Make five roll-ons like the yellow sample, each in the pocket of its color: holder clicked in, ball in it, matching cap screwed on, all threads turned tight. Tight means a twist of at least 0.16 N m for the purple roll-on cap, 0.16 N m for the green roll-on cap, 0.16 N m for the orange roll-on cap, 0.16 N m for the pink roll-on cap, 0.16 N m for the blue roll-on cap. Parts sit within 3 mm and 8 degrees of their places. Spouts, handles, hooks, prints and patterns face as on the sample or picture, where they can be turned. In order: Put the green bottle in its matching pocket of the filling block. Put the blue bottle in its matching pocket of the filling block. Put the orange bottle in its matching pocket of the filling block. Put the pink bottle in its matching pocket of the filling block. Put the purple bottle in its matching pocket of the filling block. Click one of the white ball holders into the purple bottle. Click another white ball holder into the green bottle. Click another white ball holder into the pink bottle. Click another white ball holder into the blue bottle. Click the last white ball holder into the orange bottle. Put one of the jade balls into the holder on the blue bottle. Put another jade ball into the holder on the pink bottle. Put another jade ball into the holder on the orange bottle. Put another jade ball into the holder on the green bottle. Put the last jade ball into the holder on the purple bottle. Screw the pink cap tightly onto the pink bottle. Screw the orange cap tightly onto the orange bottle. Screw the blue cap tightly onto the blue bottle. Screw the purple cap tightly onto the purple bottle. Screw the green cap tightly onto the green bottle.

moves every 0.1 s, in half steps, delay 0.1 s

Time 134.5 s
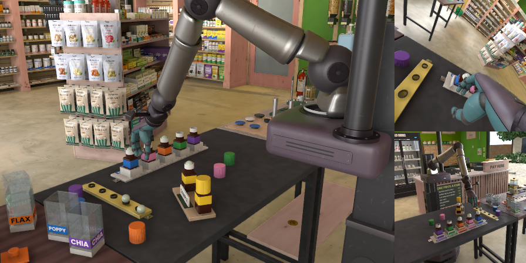C518 R454618547500600500437500577037t515521624i524572625m506572625r490540566l479539560e506495487

R472540374
R472544374500504500500
R474548378500504500500
R478548397500506500500
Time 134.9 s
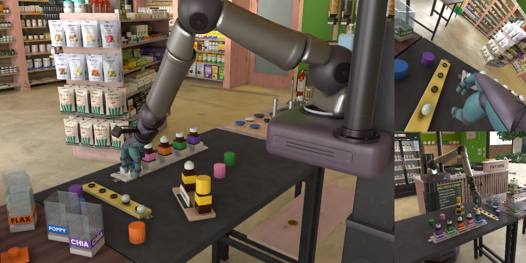C518 R449625526500600500439500579037t515521624i524572625m506572625r490540566l479539560e504502468

R483546419
R491532451500504500500
R496518476
hold
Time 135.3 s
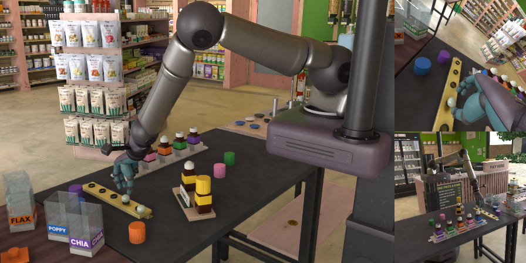C518 R446632514500600500441500581037t515521624i524572625m506572625r490540566l479539560e503510456

hold
hold
hold
R503520500t500505500i500496500m500496500
R503540500
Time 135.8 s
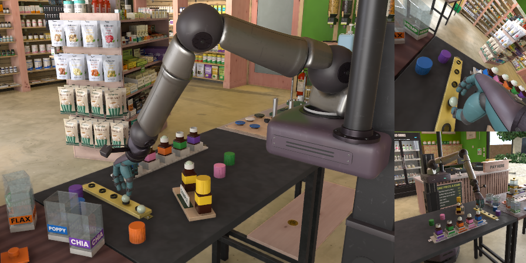C518 R446633513500600500441500581036t515521624i524572625m506572625r490540566l479539560e503511455

R503544500t500505500i500496500m500496500
R503534500t500504500i500496500m500496500
Rt500503500i500496500m500496500
Rt500503500i500496500m500496500
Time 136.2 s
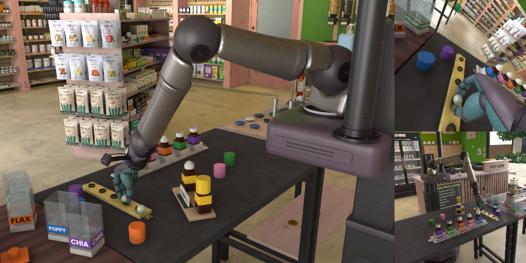C518 R446639513500600500441500581025t515527624i524567625m506567625r490540566l479539560e502517454

Rt500501500i500499500m500499500
R503500500t500505499i500498499m500498499r500500498l500500498
Rr500500497
Rt500505499m500497499l501500497
Ri500498500r500500497
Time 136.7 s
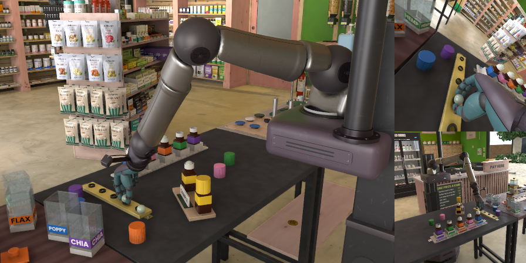C518 R446640513500600500441500581021t515529624i524564625m506565625r491540564l479539558e502518454

Rr500500497l501500498
R504498501l500500498
Rr499501498
R503498503
Rl500501499
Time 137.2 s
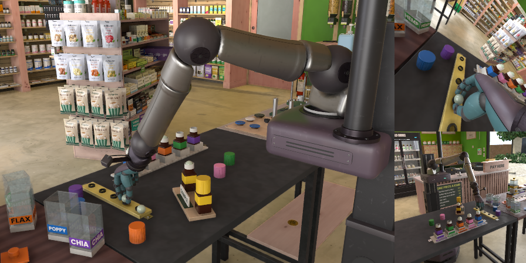C518 R446640513500600500441500581020t515529624i524564625m506565625r490541560l479539555e502518454

hold
hold
R511478522
R519458544
R529444578
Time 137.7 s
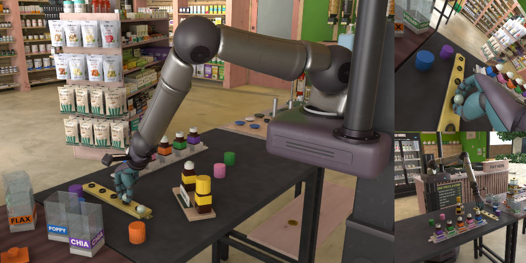C518 R447638515500600500441500581020t515529624i524564625m506565625r490541560l479540554e502517454

R537442603
R543446621500498500500
R547450629
R550454631e505460602
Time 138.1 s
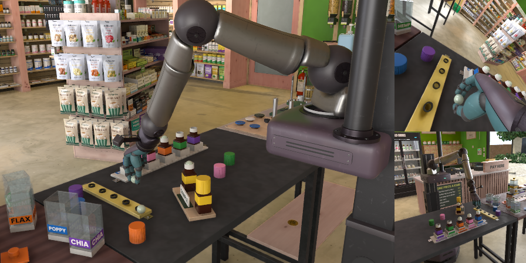C518 R452630531500600500441500581020t515529624i524564625m506565625r490541560l479540554e502509465

R549458633e509464606
R550460634e516464614
R550460634e526462627
R550462634e536462633
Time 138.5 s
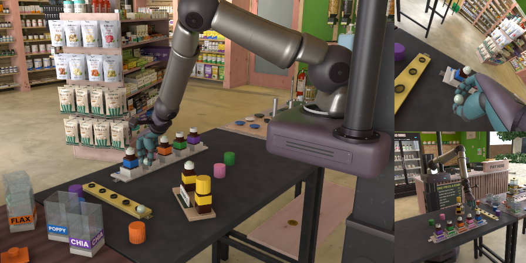C518 R458624550500600500440500580020t515529624i524564625m506565625r490541560l479540554e503502482

R550462634502498501500e548464640
R550464634e563464647
R549464636e583466658
R549464636499500502500e609470670
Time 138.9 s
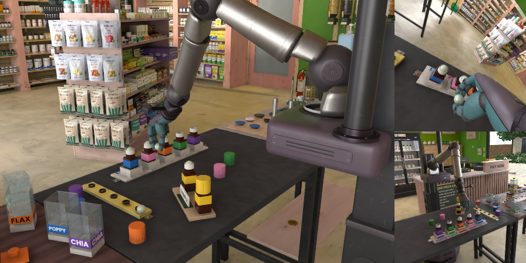C518 R467618574500600500440500580020t515529624i524564625m506565625r490541560l479540554e509496504

R549466636e639482684
R549468639
R550472641502498501500
R551484643
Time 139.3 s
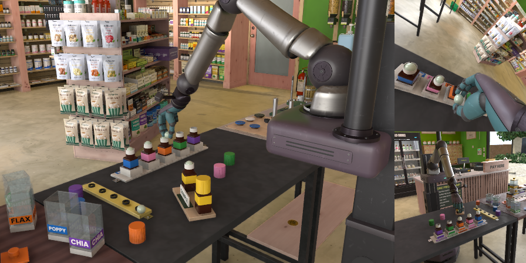C518 R474614595501600499439501580020t515529624i524564625m506565625r490541560l479540554e528492533

R551500640
R546514620
R536522594
R524528559
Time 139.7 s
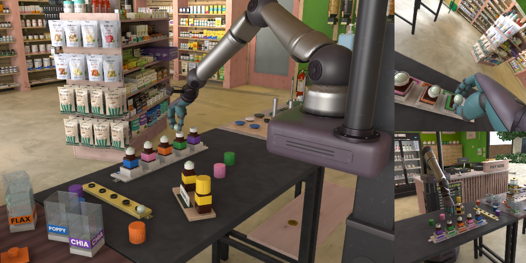C518 R480614615501600500439501579020t515529624i524564625m506565625r490541560l479540554e551502554

R513530529
R506522508
hold
R500504497502500501500
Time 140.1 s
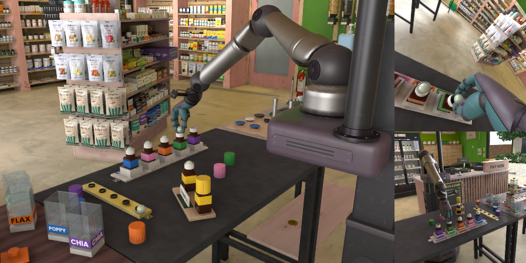C518 R483618622500600500439501579020t515529624i524564625m506565625r490541560l479540554e556510559

hold
Rt501505499i499497500r500501499l500501499
hold
hold
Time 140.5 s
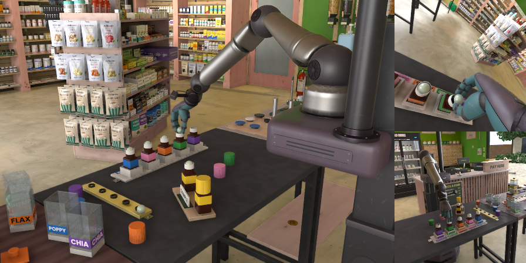C518 R483619622500600500439500579020t515529624i524564625m506565625r490541559l478540554e555510559

hold
hold
R500498497
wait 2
R501496496t500503500i500499500m500499500
R503490497t499500500i500499500m500499500
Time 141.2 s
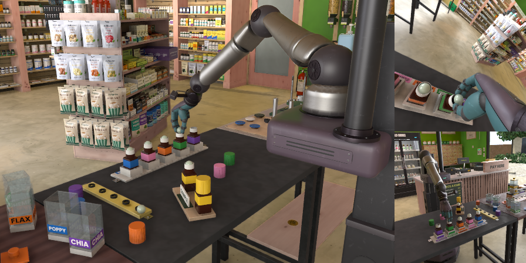C518 R483619622500600500439500579020t516529624i523564626m506564625r490542559l478541553e555510559

R500478497t500498500i500502500m500502500
R500466497t500497500i500503500m500503500
R500468497
Rt500499500i500503500m500501500r500500501l500500501
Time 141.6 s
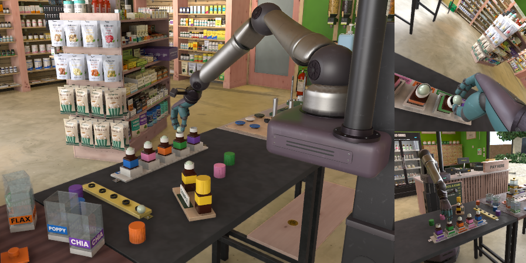C518 R482616622500600500439500579025t515527624i524566626m506567625r490542559l478541553e556509559

Rr500500502
Rl500500503
Rr500500502l501498503
Rr500500502l501498503
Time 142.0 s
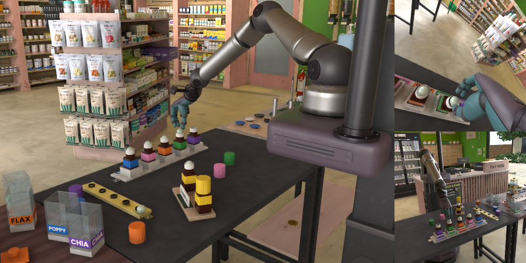C518 R482614622500600500439500579027t515526624i524568626m506567625r490542561l478541555e556507558

Rt500505500i500493499m500495500r500498505l501499504
R501500498
R501502498t500505500i500494500l500500502
R501504498t500504500i500495500m500495500
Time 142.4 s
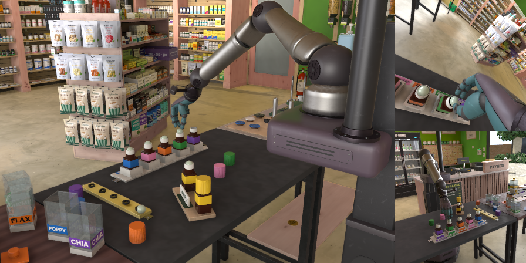C518 R482614622500600500439500579018t515530624i524562625m506563625r490540565l479539560e556507558

R501504498t500504500i500496500m500495500
R501504498t500504500i500494500m500495500
R501508498t500504500i500495500m500495500
R501522498t499504500i500495500m500495500e499522507
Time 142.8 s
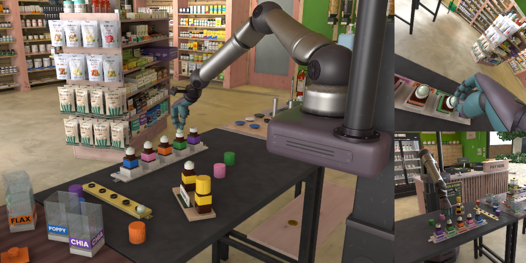C518 R482615622500600500439500579009t516534624i524558625m506558625r490540566l478539560e556508558

R503538497t499505500i500494500m500501500e492532509
R504548495t499505500m500501500e492536509
R502548494t500506500e489534507
R504540495t501507498i499494498m500496499e492526504
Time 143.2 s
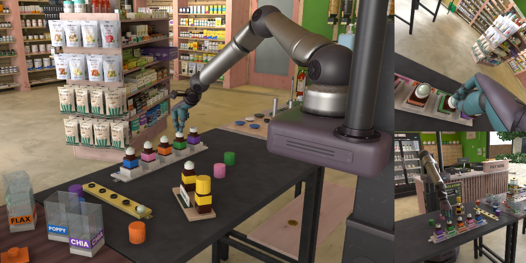C518 R482618622499600501439499579002t515538625i524552626m506558626r490540566l478539560e556511559

Rt501508497i498494498m500495498r500500499l501500498e490524502
Rr500501498
hold
R505538494l500500499
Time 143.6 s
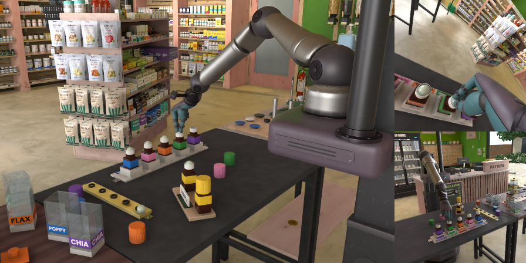C518 R482618623499600502439498579002t515538624i524551626m506558625r490540565l479539559e555512559

hold
R505534494t501508498m500496499r500500499
R505518494t501502499i501505501m500500499r500499500
R505498491497498497500t501492500i501512501m501508500r500500501l500500501
R502476478497490497500t501484500i501518500m501513500r500500502l500500502
R497456459498482499500t501482501i499518499m500513501r500500502
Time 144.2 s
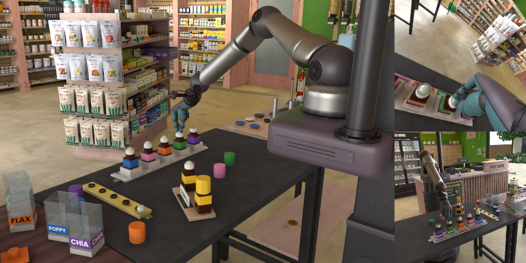C518 R482618622499600501439499579005t515538624i524554626m506560625r490540564l479539558e555511559

R490450427500470500500i499515498
R485462398500460500500t500496500i499507499m500503500
R479484377500454500500i500502500
R476496372500452500500
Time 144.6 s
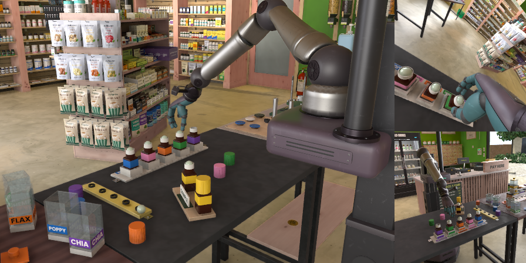C518 R481613613500600500428500570037t515521625i524573625m506573626r490540566l478539560e560504558

R475504369500452500500
R477508367500450500500
R478512366499450502500
R477514367499450502500e517514511
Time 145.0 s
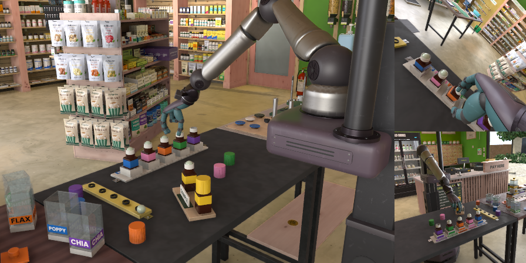C518 R477613592500600501412500548037t515521624i524573625m506573625r490540566l478539560e561499556

R478514369499452502500e514520514
R477516367500452500500
R477518367500452500500
R477518367500452500500
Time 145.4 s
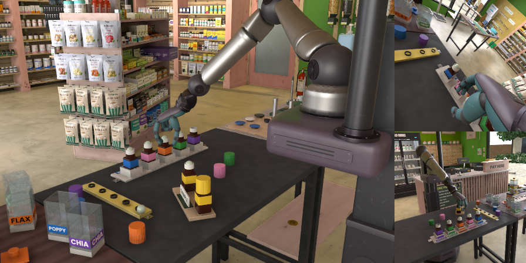C518 R473615571500600500403500523037t515521624i524573625m506573625r490540566l478539560e562501557

R478520369498452499500
R478522369498450499500
R477524370499450502500
R477524370499450502500e482568516
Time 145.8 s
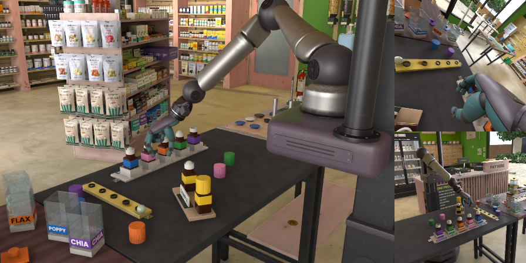C518 R469618550501600500400501496037t515521624i524573625m506573625r490540566l478539560e561506559

R477526370499452502500e477566512
R479526371500452500500e470572509
R479528371500452500500
R479530371500452500500
